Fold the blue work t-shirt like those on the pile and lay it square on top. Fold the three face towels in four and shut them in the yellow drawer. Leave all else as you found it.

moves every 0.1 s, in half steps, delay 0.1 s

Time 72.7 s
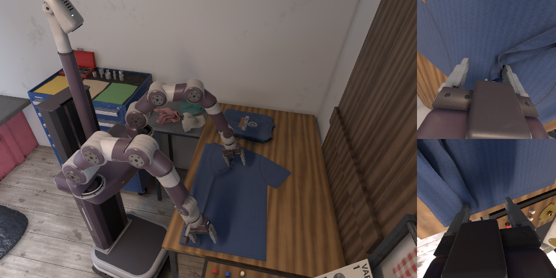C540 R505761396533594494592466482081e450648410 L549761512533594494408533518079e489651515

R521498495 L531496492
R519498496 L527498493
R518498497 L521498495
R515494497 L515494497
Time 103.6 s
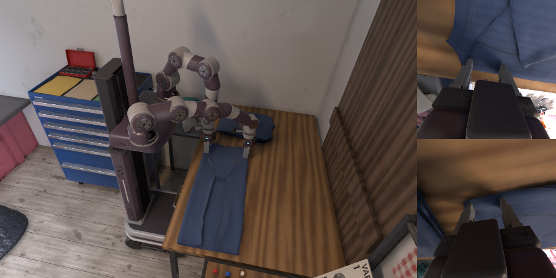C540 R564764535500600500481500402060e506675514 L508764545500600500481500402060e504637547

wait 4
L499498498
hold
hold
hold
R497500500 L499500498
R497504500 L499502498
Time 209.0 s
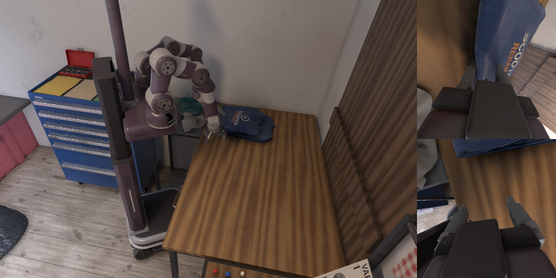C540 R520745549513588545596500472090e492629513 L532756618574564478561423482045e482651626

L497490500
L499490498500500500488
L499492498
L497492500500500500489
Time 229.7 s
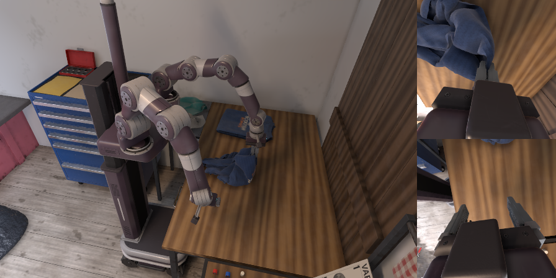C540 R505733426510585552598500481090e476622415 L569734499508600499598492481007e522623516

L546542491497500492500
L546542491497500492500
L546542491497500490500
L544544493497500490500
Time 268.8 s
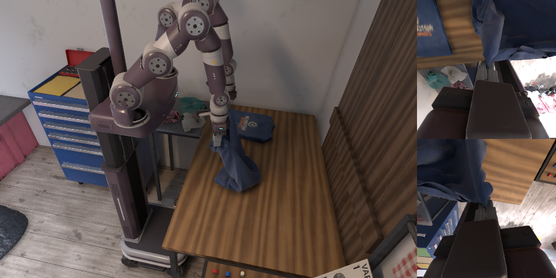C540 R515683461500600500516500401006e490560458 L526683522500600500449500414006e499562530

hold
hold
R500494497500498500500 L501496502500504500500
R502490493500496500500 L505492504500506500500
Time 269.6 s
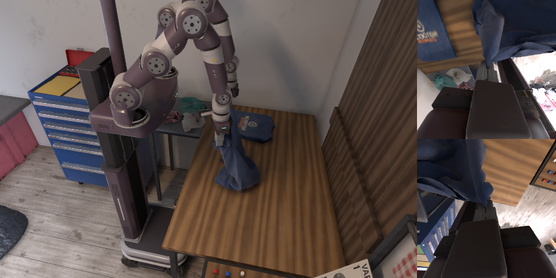C540 R517679457500600500525500403006e488558456 L529679524500600500441500419006e498560532

R514470472499480498500 L521470512500522500500
R511476477499484498500 L517476510500516500500
R507482485500488500500 L512484506500510500500
R502490493498494501500 L505490504500506500500
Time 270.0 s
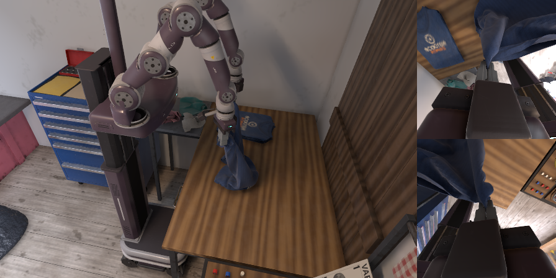C540 R520673452500600501539500408006e485555452 L534673527500600499429499429005e497558534

R499494496
L498496501
R497498500
hold
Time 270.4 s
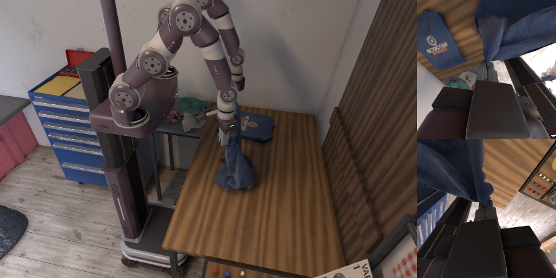C540 R520672451500600500540500409006e485555452 L535672527500600499428499431005e497557535

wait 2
L498498501
R499498498 L497498502502502499500
R496498495502498499500 L498498504
R494498492502496499500 L500498507500502500500
R495498489500496500500 L500498510
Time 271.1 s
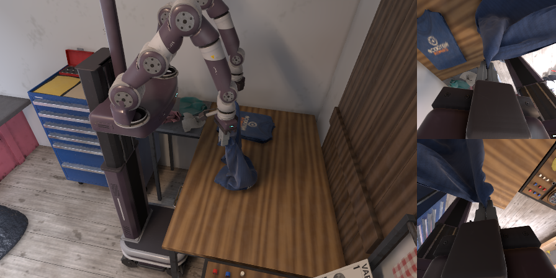C540 R520672450500600500541500409006e485555451 L535672528500600500427500431005e497557535

R497498490 L500498510500504500500
R496498491500498500500 L500498510
R495498489500496500500 L499498513500504500500
R496498488499496498500 L499498513
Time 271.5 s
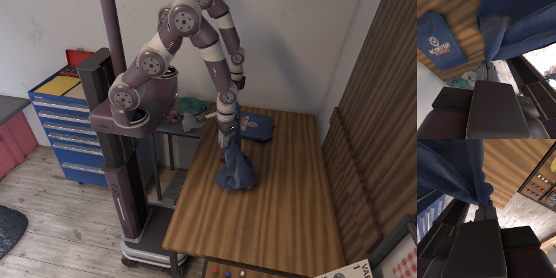C540 R520672448500600500543500410006e485555450 L536672530500600500426500433005e497557536

R495498489499496498500 L500498510500502500500
R495498489500496500500 L500498510502504499500
R496498488 L498498511
R496498488500498500500 L498498511500504500500
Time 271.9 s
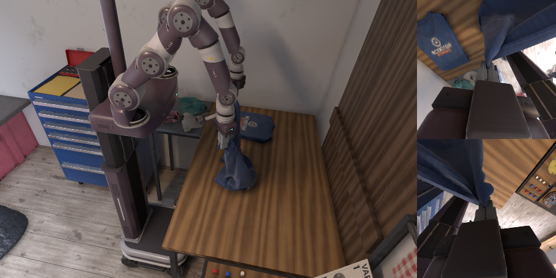C540 R519672445500600500546500411006e484555448 L536672533500600500424500435006e498557537

R495498489500496500500 L501498512
R495498489 L501498512500502500500
R495500489498496501500 L501498512502502499500
R495500489 L501498512502504499500
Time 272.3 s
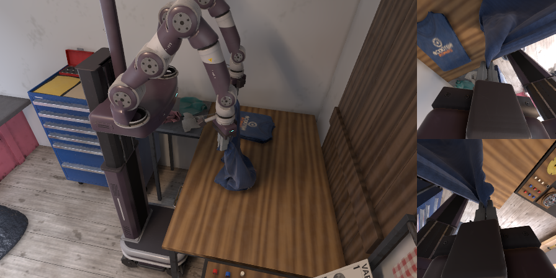C540 R519672443500600500548500412006e484555447 L537672535499600500423500437006e498557539

R498498501500500500500 L497498500500500500490
R499498506499500498500 L495498494500500500500
hold
hold
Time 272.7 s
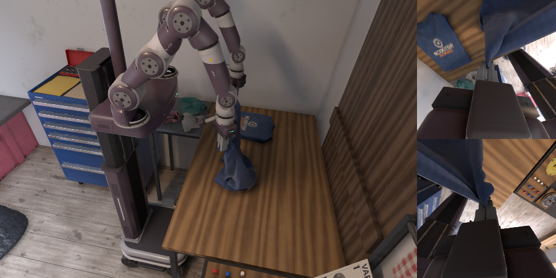C540 R519673443500600500549500413006e484555447 L537672535500600500422500438005e498557539

hold
hold
hold
R505498496500496497500 L504498499500502497500
R515498497499494496500 L515498497500504493500
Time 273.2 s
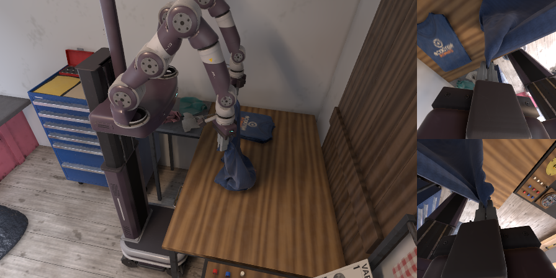C540 R519673443500600500549500413006e484555447 L537672535500600500422500438005e498557539

R531498495496494491500 L531498492500506490500
R547498490495494486500 L548498487499508486500
R565498487496490481500 L566500482497510480500
R581498486494486478500 L579500480497512475500
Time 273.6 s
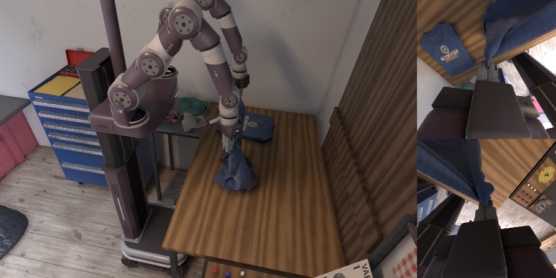C540 R526673442506600498553495415006e486556447 L544672533506600500419505441005e500559538

R587498484492486476500 L585498478496514474500
R587500484493488473500 L585498478496514474500
R584500483493490473500 L584500479497510472500
R583500484494492475500 L584500479497506472500
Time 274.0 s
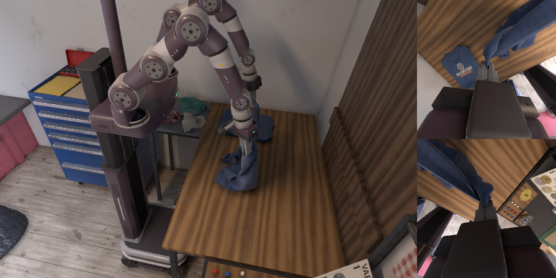C540 R545673439524597495559482421006e491561446 L562673529524597496416518449005e505563537

R584502483494496475500 L584502479496504474500
R583506482494500475500 L584506479494502475500
R584510483497500475500 L582510480494500475500
R581510483497500475500 L579512482495500476500
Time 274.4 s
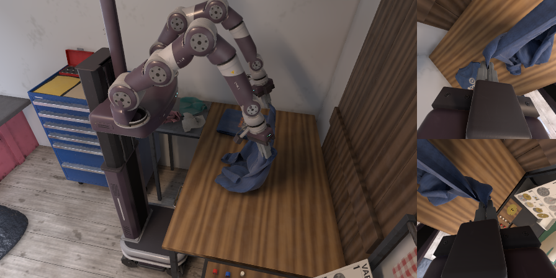C540 R564674435541591492557468424006e497568445 L582674524541591492419532451005e511570535

R565508485496500481500 L564510486496500481500
R548506487497500485500 L546506489497500482500
R533502491498500487500 L531502492498500487500
R522500494497500490500 L521500495499500491500
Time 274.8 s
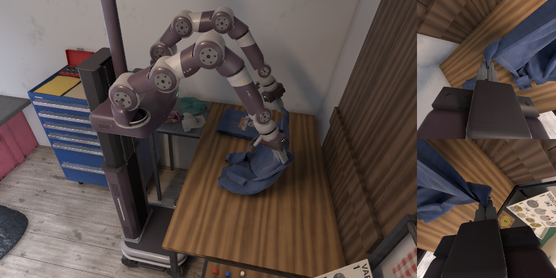C540 R579678432552585491553460425006e503576443 L597677521553584490424542450005e516580534

R512500496497502492500 L510500497498500494500
hold
hold
hold
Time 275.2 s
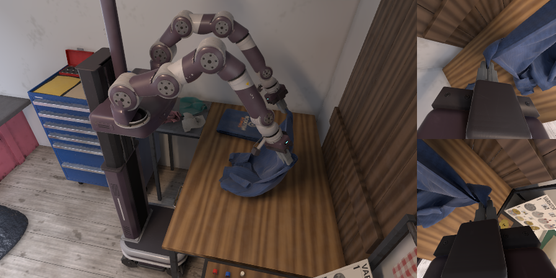C540 R583678431555583491551458425006e503579443 L600678520556582489426544449005e517583534

hold
hold
hold
R496504501 L498504501
R496516501 L498516501
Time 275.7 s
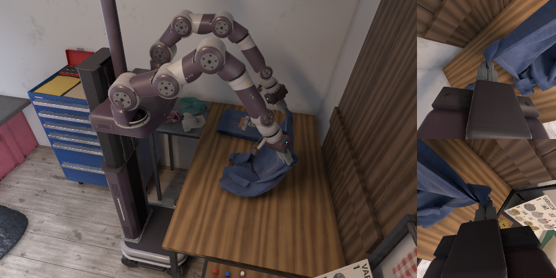C540 R583678431556583491551457425006e503579443 L600678520556582489426544449005e516583534

R494530502e504530499 L496528501e504530499
R497540500e504542499 L497538502e504540499
R496552501e504552499 L496552501e504554499
R496554501e507554500 L498554501e504558499
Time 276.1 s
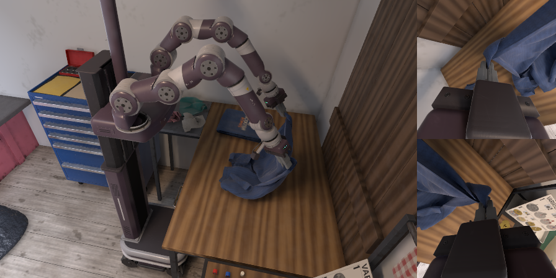C540 R583685431556583490551457425006e503586443 L600684520556582489426544449005e517590534

R496552501e504554499 L497554502e504556499
R496544501e503548500 L497544502e503548500
R494542502e503546500 L496540501e502544499
R493544500e503548500 L496542501e502546499
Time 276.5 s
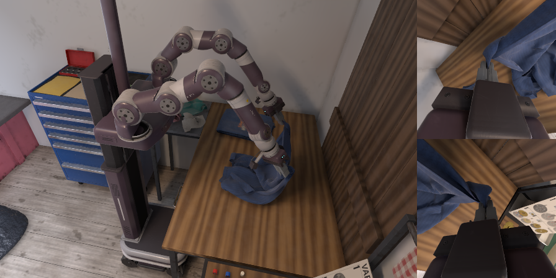C540 R583696431556583490551457425006e504597443 L600696520556582489426544449005e517601534

R494546499e503548500 L497544502e503548500
R496544501e503546500 L498542501e503546500
R496544501e503546500 L497542500e502546499
R496542501e502546499 L496542501e502546499
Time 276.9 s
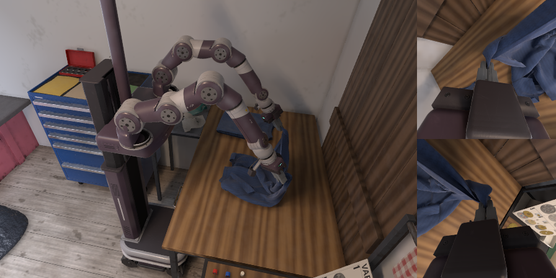C540 R583706431556582490551457425006e504607443 L600706520556582489426544449005e517611534

R496538501e500542500 L497538502e503544500
R496532501e498538501 L497532502e503538500
R494522499e497528500 L498520501e502526499
Re500512500 Le502514499
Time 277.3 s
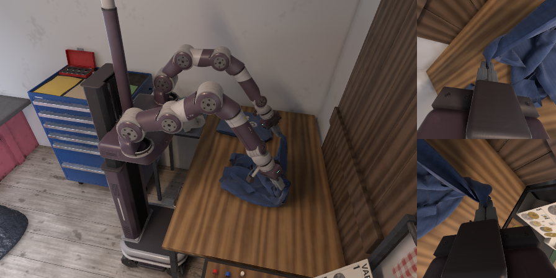C540 R583715431556582490550456425006e504617443 L600715520557582489426544449005e517620534

R496500501
hold
R496502501
hold
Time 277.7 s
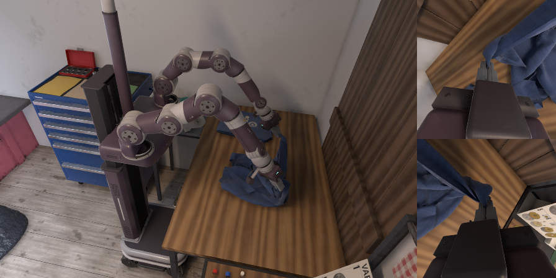C540 R583716431556582490550456425006e503618443 L600716520557582489426544449005e517621534

hold
R499502498 L500504500
R503508498 L504508499
R514516495 L515516497
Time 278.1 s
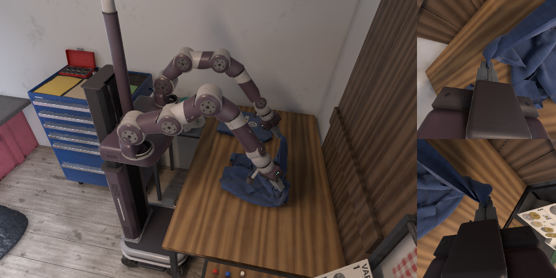C540 R583717431556582490550456425006e504618443 L600717520556582489426544449005e517622534

R524526492 L526526496
R535536490 L535538494
R542544487500502500500 L541544492502498499500
R547550486e525584494 L545552490e533572491
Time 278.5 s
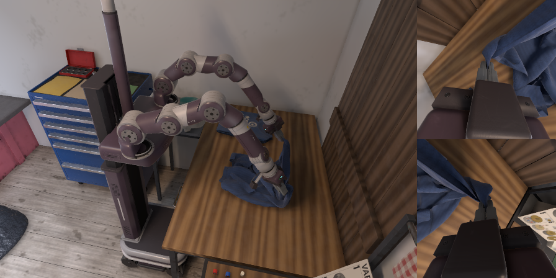C540 R588723430557582489550456425006e508625442 L606723520556582489426544449005e522629533

R548558487e518604494 L543560488e524594492
R553562488 L545560490
R556560492 L549556489
R545556490 L543554491
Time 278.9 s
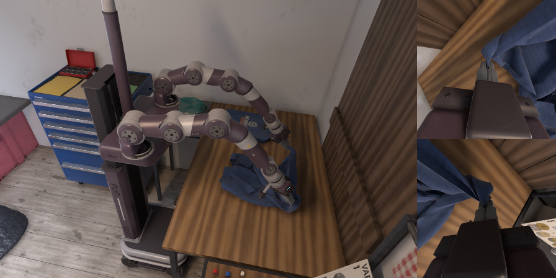C540 R599736427556582489549456425006e513645441 L617736517556582490426544449005e529647532

R533548491 L531548492
R522534494e478638501 L524536492
R508518497 L512522496
Re482566503 Le485576503
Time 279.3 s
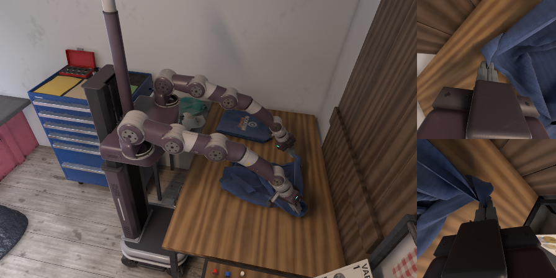C540 R608746425556582490550457425006e511672441 L625747515556582490426544449004e529671531

hold
hold
hold
L496498501
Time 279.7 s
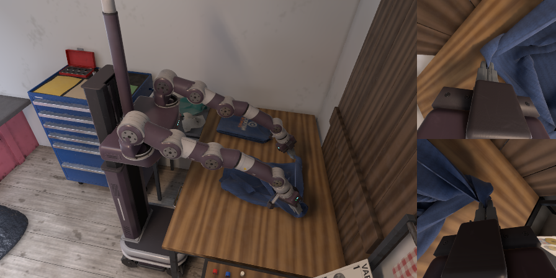C540 R608747425556582489549456425006e509680441 L626748515556582489426544449004e527680532

hold
R494496502500500500540 L494496502500500500540
R494496502500500500540 L493496500500500500540
R493496500500500500540 L493496500500500500540
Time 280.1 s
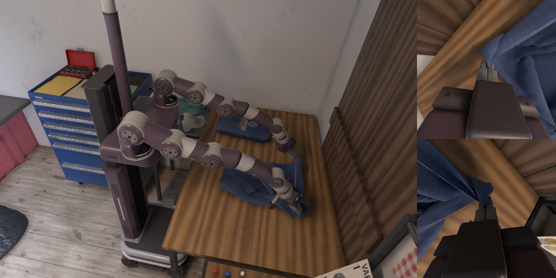C540 R608748425556582489550456425011e509680441 L626748515556582489426544449009e528680532

R493496500500500500518 L493496500500500500520
hold
hold
hold
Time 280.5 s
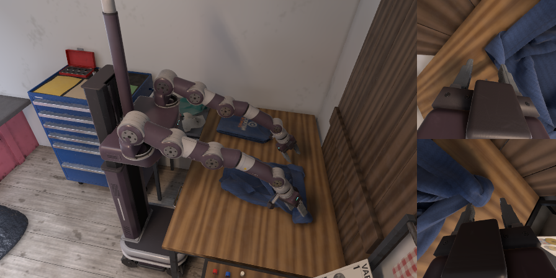C540 R608747425556582489550456425059e509680441 L626748515556582489426544449060e528680532

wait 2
R493490498e509470496 L494488502e503482500
R491480494e517434493 L494478505
R486462491500500503500e516414491 L490462510500500503500
R479450485 L483448515501498504500
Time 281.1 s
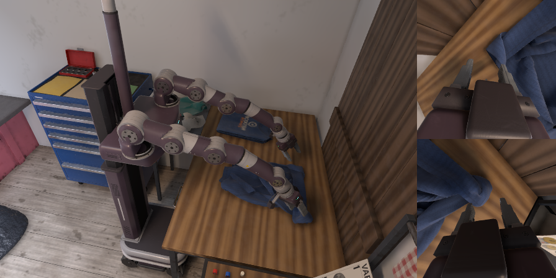C540 R608745424556582489550456425059e511672440 L626746516556582489426544449060e528675532

R473442480502502506500 L478438521500498507500
R467440475503504510500 L471436528500498510500
R455444476505504514500 L460442537501494514500
R443450482506506515500 L450448544500492517500
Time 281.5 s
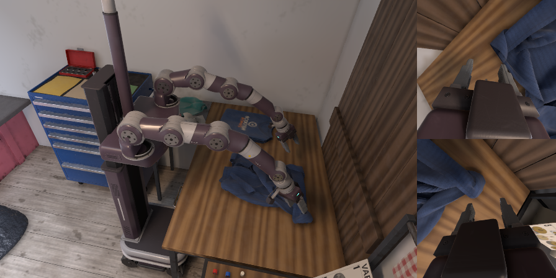C540 R602733419552585490551460424059e513652438 L621733521552585490425540447060e529656534

R431456486506508515500 L440454551500492517500
R419458487507510517500 L432458557500492517500
R411462493507508517500 L425462560499492518500
R406466497507508517500 L420466560500492520500
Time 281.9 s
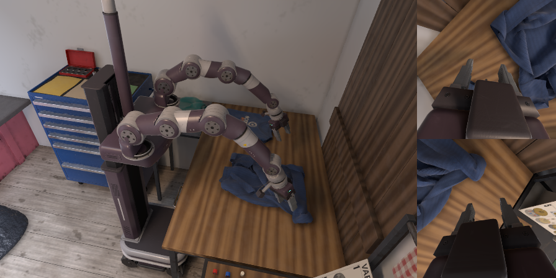C540 R586724416542590491550469419059e508632435 L608724532542590493424531443060e525637539

R404472498507508517500 L417474556501492519500
R404480501507508517500 L414480552501492519500
R408488503506508518500 L415486547501494519500
R410494506506504518500 L418492540501496519500
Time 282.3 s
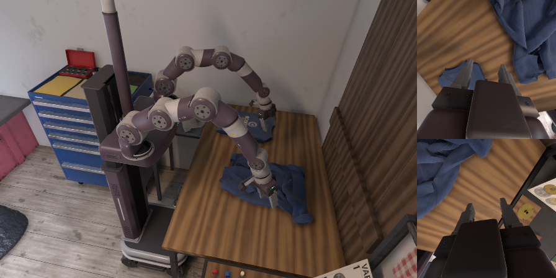C540 R566718416531595494548479415059e501616433 L590718544531595495424521438060e518622545

R413498509505498516500 L420498533502500516500
R415500510503494515500 L424500531503506515500
R414502511502492516500 L422502529505508516500
R413504514502492516500 L421502528505508516500
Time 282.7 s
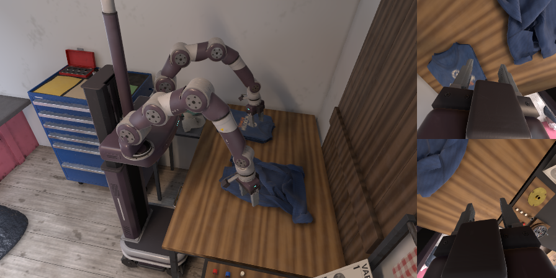C540 R547718418521598496551486415059e494608433 L573718551520598496421514440060e511615549

R412506515502490516500 L421504528503510515500
R413508516502490516500 L420508526503510515500
R410512519502492516500 L419510524505510514500
R411512520501492514500 L422512522505508514500
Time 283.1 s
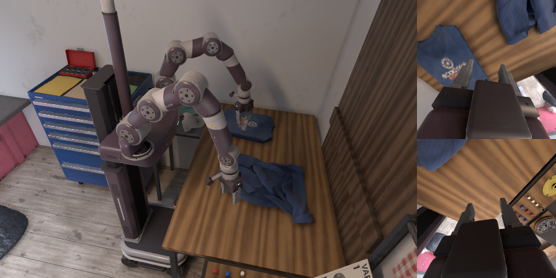C540 R527720422510600498558493419059e489602433 L556720556510599497416507446060e506610551

R423512519501492512500 L434512518504508512500
R439512515503494510500 L445512513503506510500
R460510509501496509500 L463508507503504508500
R476506508 L478504504502502506500
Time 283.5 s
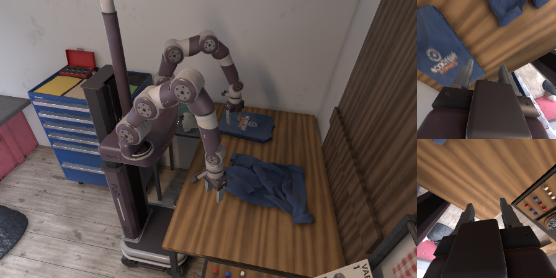C540 R512723425502600500563499422059e487600434 L542722560502600499413501450060e503608553

R488502504 L490500503
hold
hold
hold
R501500504500496500500 L498502497500502500500
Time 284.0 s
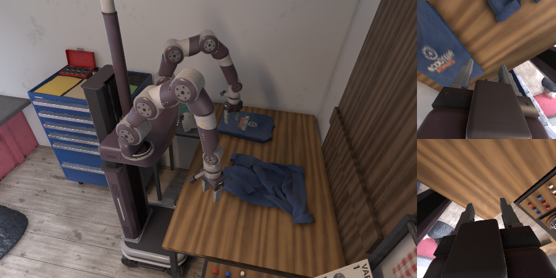C540 R510723426501600500563499422059e487600434 L541723560500600500413500451060e502608553

R505504514500492500500 L498504494500504500500
R510508525500488500500 L499508488500508500500
R515512538500482500500 L499512481500512500500
R522518551500474500500 L500518476500516500500
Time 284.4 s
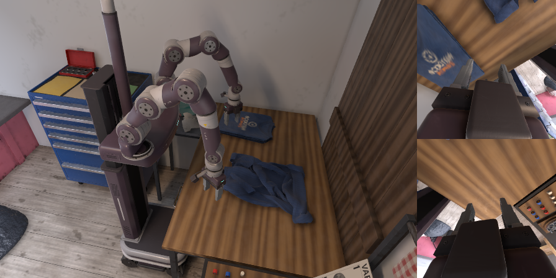C540 R512725430500600499569499427059e488602436 L541725558500600500411500455060e503609552

R526522563500468500500 L500520470500520500500
R528522566502466499500 L499522468499520498500
R529522568502466499500 L499524468499520498500
R528522569502466499500 L498522467500522500500
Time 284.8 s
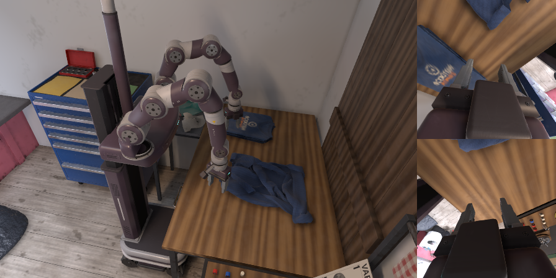C540 R518730444500600499584500446059e494606445 L541730552500600500405500469060e506612549

R528522569502466499497 L498522467500522500500
R529524568502466499500 L499522468499520498500
R529524568502466499500 L499522468499520498500
R529522568502466499500 L499522468500522500500
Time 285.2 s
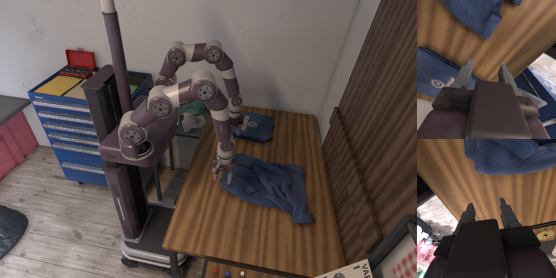C540 R525735459500600499595500470056e499612456 L542735544500600500401500485060e509616545

R528522566502466499500 L499524468500522500500
R529522568502466499500 L498524467499520498500
R529522568503466500500 L498522467499520498500
R529522568502464499500 L501522467500522500500
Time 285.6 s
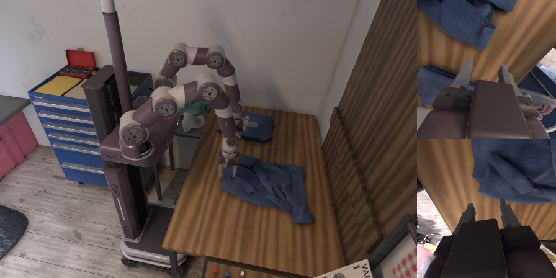C540 R531741474500600499600500495056e502619467 L542741537500600500400500501060e511620540

R528522566502466499500 L499522468500520500500
R526518556502472499500 L500518473499516498500
R519514543502478499500 L499512478499514498500
R511510529502486499500 L497508485500510500500
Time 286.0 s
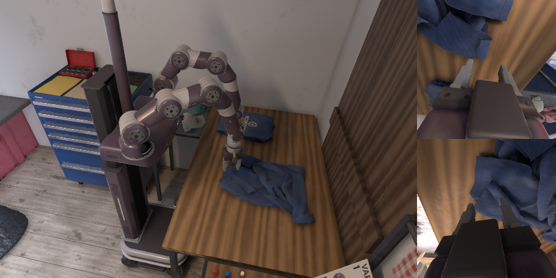C540 R537745487499600499598501519056e504628476 L543746531500600500401500515060e513625535

R507504517502492499500 L497504490500506500500
R503500508
hold
hold
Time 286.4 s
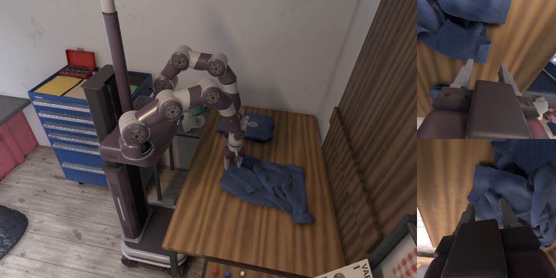C540 R539747491499600500597501524056e504631478 L543747529500600500402500519060e513626534

hold
hold
hold
R498498497 L498498497
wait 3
R499498498500496500500
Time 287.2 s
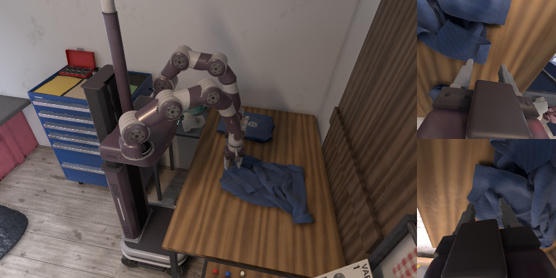C540 R539747490500600500597500524056e504631478 L543747529500600500402500519060e513626534

R500498497500492500497 L498498497
R502500496500488500500 L500498493
R505500494502484499500 L502500489500500500497
R507502492502476499500 L501504487
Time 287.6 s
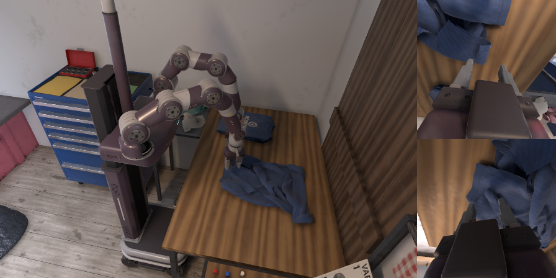C540 R539747490499600500596501529053e504631478 L543747529500600500402500519060e513626533

R509506491499470498500 L501506484
R509508491499468498500 L502508486
R507508492500468500497 L502512489500500500496
R504512495500470500500 L500516490
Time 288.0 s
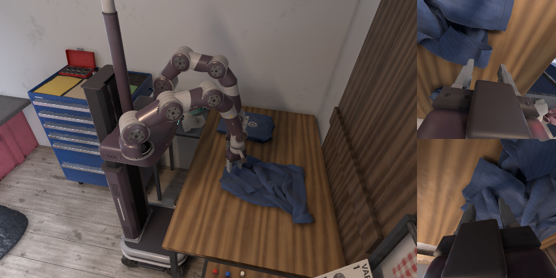C540 R542748489500600500587500549053e505633477 L543749526500600500402500519057e514628531

R502514496502470499500 L501516492
R500516497502476499500 L499518496
R499518498499484498500 L498520497500498497500
R497526500499492498500 L498530497
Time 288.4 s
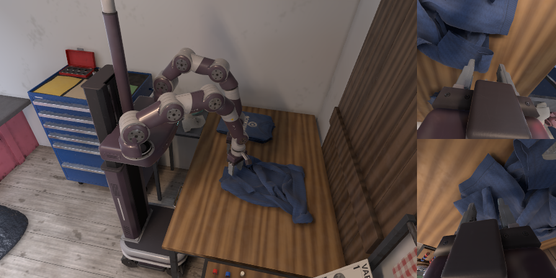C540 R543752488500600500574500567050e506636476 L544753524499600500402499519053e516632530

R497532500 L498536497
R499532498 L497536500
R499526498 L499530498
R498516501 L499520498
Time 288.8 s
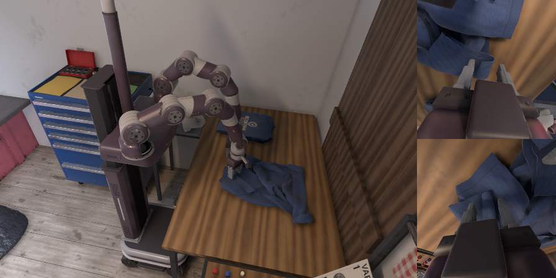C540 R543759488500600500572500570050e507642477 L544761524500600500402500518053e518639529

R497510500 L497510500
L497502500
R497500500500498500497
R497498500500498500496
